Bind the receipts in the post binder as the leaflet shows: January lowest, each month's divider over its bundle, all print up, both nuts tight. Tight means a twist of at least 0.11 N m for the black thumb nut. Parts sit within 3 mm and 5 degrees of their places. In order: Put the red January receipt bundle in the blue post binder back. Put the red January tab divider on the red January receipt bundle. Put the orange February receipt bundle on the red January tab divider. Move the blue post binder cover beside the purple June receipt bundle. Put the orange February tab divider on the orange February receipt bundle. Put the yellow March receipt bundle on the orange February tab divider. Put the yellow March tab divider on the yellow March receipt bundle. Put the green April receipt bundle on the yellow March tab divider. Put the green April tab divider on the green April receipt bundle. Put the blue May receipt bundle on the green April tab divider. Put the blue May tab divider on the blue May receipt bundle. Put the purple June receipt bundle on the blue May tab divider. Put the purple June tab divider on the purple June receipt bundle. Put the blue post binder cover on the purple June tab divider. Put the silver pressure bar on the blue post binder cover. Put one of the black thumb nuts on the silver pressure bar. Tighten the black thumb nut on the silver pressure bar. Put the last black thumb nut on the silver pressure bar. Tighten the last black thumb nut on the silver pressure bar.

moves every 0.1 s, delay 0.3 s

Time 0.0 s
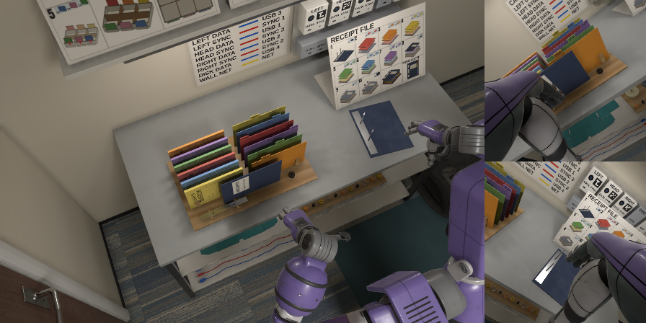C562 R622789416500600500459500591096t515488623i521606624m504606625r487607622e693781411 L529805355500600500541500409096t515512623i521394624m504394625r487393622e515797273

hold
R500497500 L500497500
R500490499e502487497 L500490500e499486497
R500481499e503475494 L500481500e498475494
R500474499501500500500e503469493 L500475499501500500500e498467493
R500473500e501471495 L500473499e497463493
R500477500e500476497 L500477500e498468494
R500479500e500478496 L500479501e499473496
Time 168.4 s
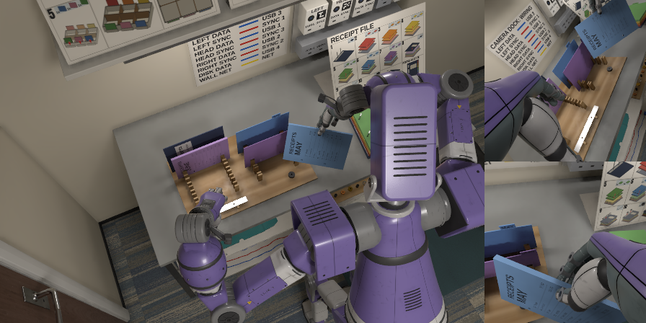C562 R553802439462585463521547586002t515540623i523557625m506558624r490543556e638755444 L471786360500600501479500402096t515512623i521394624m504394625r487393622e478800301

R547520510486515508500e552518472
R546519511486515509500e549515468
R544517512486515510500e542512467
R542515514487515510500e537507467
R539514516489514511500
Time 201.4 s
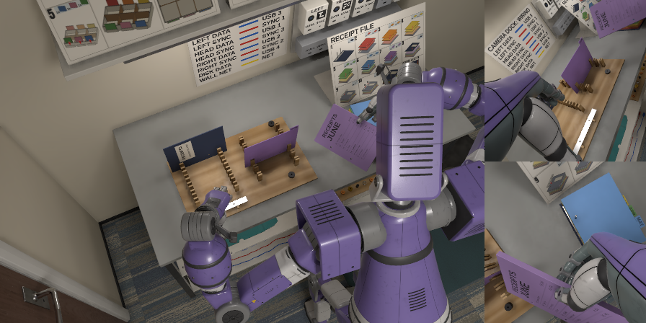C562 R587807452431557455534580549002t516539623i524557625m507557623r490543555e678767430 L474786361500600500478500402096t515512623i521394624m504394625r487393622e480800302

R536519517491514512500
R536518520492514513500
R535516521493514513500
R535515523493514512500
R534515525494514512500
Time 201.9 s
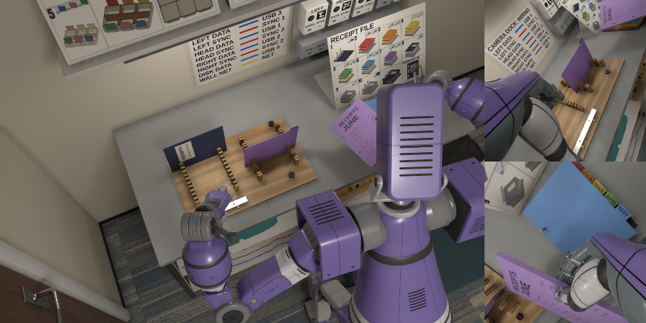C562 R606817461411533468525594525003t516539623i524557624m507557623r490543555e694772416 L474786361500600500478500402096t515512623i521394624m504394625r487393622e480800302

R534514526495513512500
R533514526495513512500e499506500
R524516520497510509500t502524489i498490496m498490495e497506503
R516518514498507506500e496508504
R507513506499503503500e497506503
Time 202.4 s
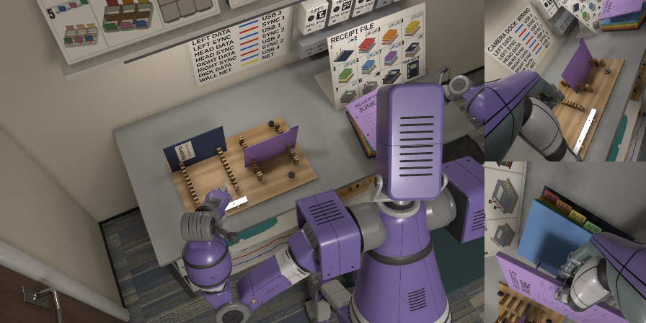C562 R624824475401509489508599509003t516539623i524557624m508557623r490543555e697775410 L474786361500600500478500402096t515512623i521394624m504394625r487393622e480800302

R502504502
hold
hold
hold
R500500500500501501500
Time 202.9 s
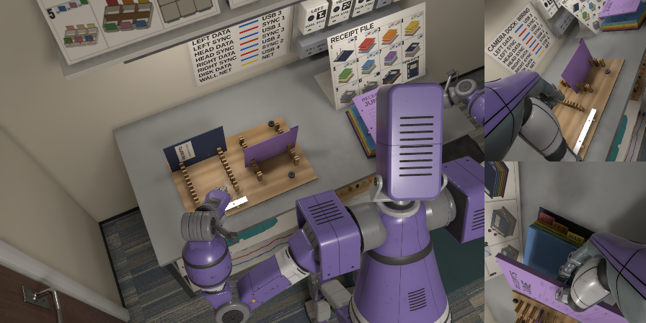C562 R630829481400501497501600506003t515539623i523557624m506557623r490543555e696778412 L474786361500600500478500402096t515512623i521394624m504394625r487393622e480800302

R500502499
R500507497499502501500
R500510498498503501500
R500509499
R500508499
R500507500
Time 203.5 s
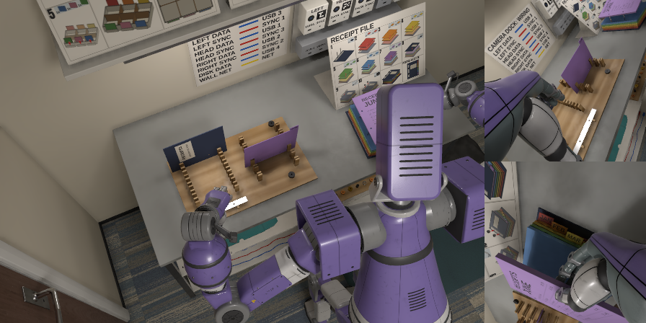C562 R630831481400500499500600505003t515539623i523557624m506557623r490543555e696779411 L474786361500600500478500402096t515512623i521394624m504394625r487393622e480800302

R500505500
hold
hold
hold
hold
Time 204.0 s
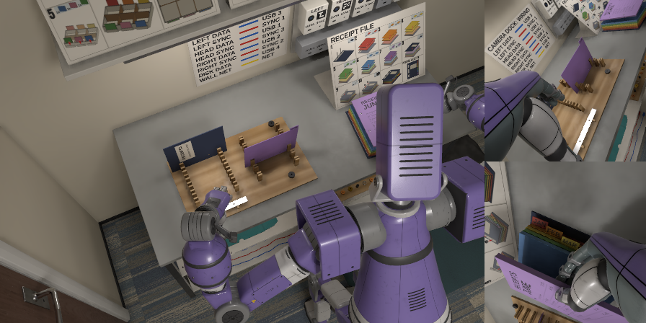C562 R630835481400500500500600504003t515539623i523557624m506557623r490543555e696780411 L474786361500600500478500402096t515512623i521394624m504394625r487393622e480800302

hold
hold
R499500499t504525488m499490496
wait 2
R499500500501500496500t502513495i499495498m500495498
R498500500503500491500t499500500i500499500m501500500
R498501499504500487500t500499500i500501500m500501500
R497501499504500485500t500498500i500501500m500502500
R496501499503499484500t500498500i500502500m500502500
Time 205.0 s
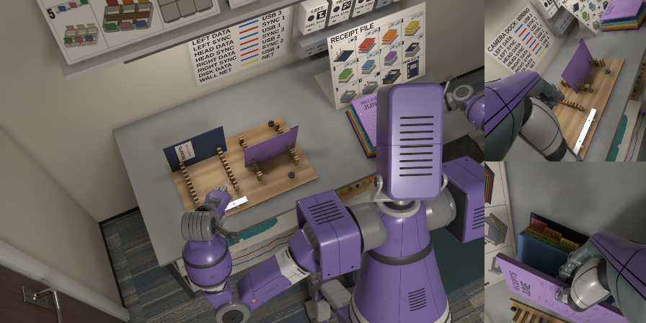C562 R630836480400504500504600505003t516539623i523557624m506557623r490543555e696780411 L474786361500600500478500402096t515512623i521394624m504394625r487393622e480800302

R497502500504500484500t500497500i500502500m500503500
R498502500504500484500t500497500i500504500m500503500
R498501499504500484500m500503500
R498501500504500484500i500502499
R498502500504500484500t500499500
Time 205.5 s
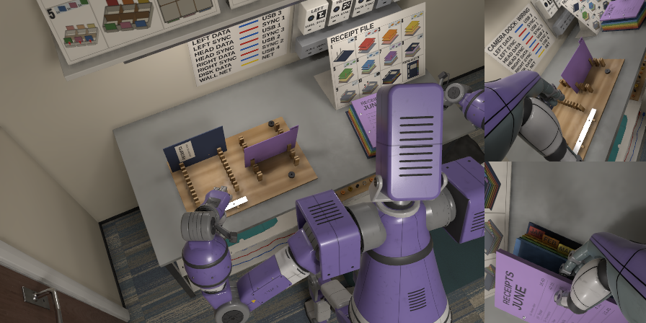C562 R629838480405531502531594513011t516535624i524561625m507561624r490543555e697776410 L474786361500600500478500402096t515512623i521394624m504394625r487393622e480800302

R497502499504500484500
R497502499504500484500i499498500
R498501500504500485500
R501501501504500487500m500499500
R507500502503500491500i500497499m500498500
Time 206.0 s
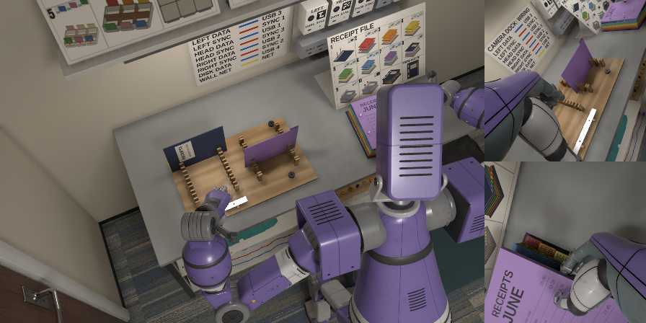C562 R628840480418557505557580520016t515534623i524565624m507564624r490543555e696774412 L474786361500600500478500402096t515512623i521394624m504394625r487393622e480800302

R512498503501500494500m500497500
R510488502501499493500e500492501
R502479499502497490500i500498500
R484478492503491489500
R466482484502484489500t500497500i500500501m500501500r500498504
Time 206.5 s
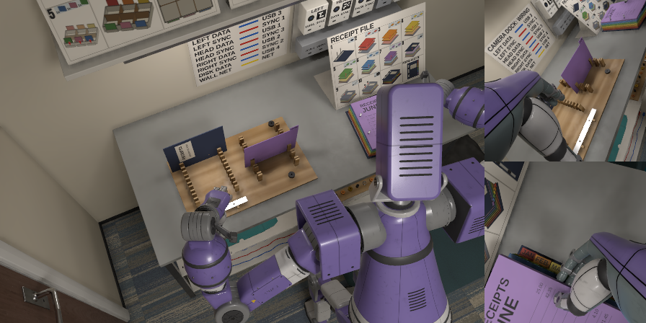C562 R632840481430571508570567524014t515533623i523563624m507562624r490543555e695774414 L474786361500600500478500402096t515512623i521394624m504394625r487393622e480800302

R455486480501480490500i500502501m500503501r500497506
R452488480501478491500t500497501r500497507
R451489481501477491500r500499506
R451488482502478492500i500501500r500500505e471495527
R449488483503477492500t500499500m500501500
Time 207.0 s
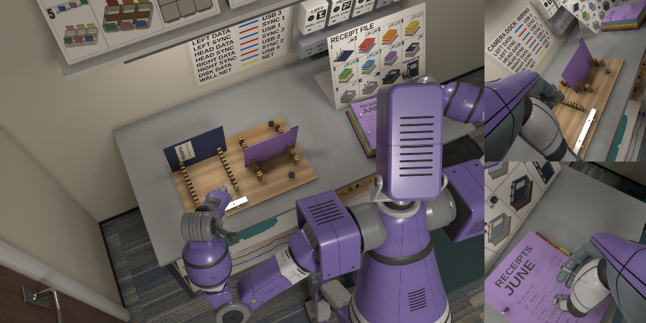C562 R619830473444582497573551545016t515531624i523563625m507562624r490541560e690771419 L474786361500600500478500402096t515512623i521394624m504394625r487393622e480800302

R449487485504477492500
R447486486505476492500
R446486487505477493500
R445485489506477494500e451489522
R446485490506478495500e453487517
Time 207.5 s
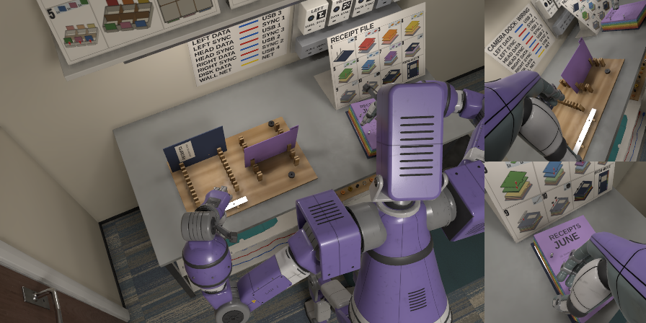C562 R593824463462591482554537575020t515529624i523564625m507564625r490540566e673769433 L474786361500600500478500402096t515512623i521394624m504394625r487393622e480800302

R446485490506478495500
R446485491507479496500
R445487491507479497500
R445486491508480498500
R446490491508481498500
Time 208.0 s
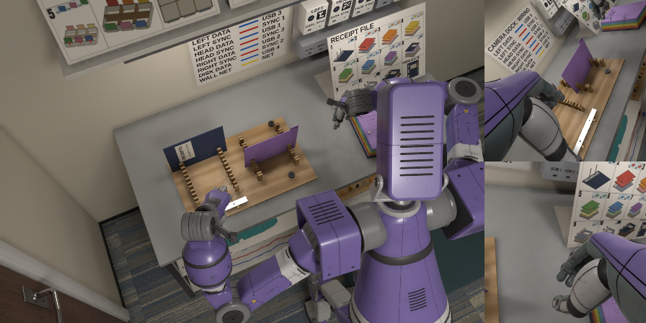C562 R565816456481596481521523595020t515529624i523564625m507564625r490540566e648764443 L474786361500600500478500402096t515512623i521394624m504394625r487393622e481799302

R444493490507481499500
R444496490507481500500
R445498490507481500500
R446501490508482500500
R449505490507484501500
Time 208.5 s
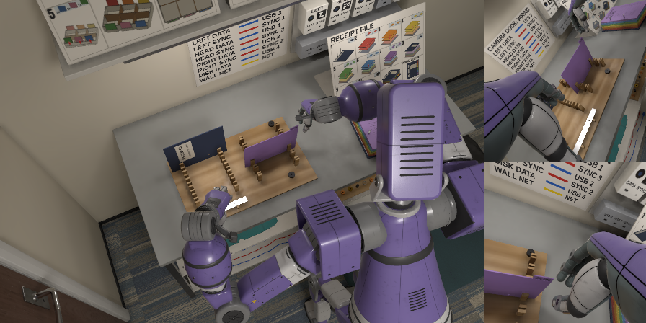C562 R536811450490599488486510599020t515529624i523564625m507564625r490540566e622760443 L474786361500600500478500402096t515512623i521394624m504394625r487393622e481799302

R464513492505489502500
R480519496503494502500e487516496
R493515499501497501500e496514499
hold
hold
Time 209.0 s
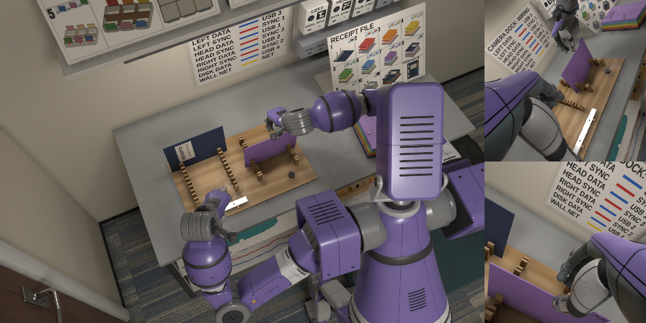C562 R512814445492600498460499592020t515529624i523564625m507564625r490540566e601761437 L474786361500600500478500402096t515512623i521394624m504394625r487393622e481799302

R500501500
R500502500t500503500i500498500m500498500
R500507500t500505500i500496500m500496500e500511500
R501513499501500500500e500519500
R501516500t500501500i501500500m499500500e501518500
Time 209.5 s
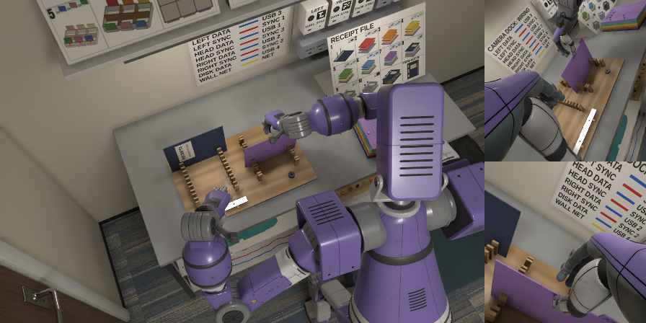C562 R511817445492600498458499591020t515529624i523564625m507564625r490540566e600764437 L474786361500600500478500402096t515512623i521394624m504394625r487393622e480800302

R500514500t500507498i500497499m499497499r500500499
R500508500t500501500i500498500m500498500r500500501
Rt500506498i499497499m500497499r500500499
Rt501514495i499493498m500494497r500500497
Rt500501500i500499500m500499500r500500501
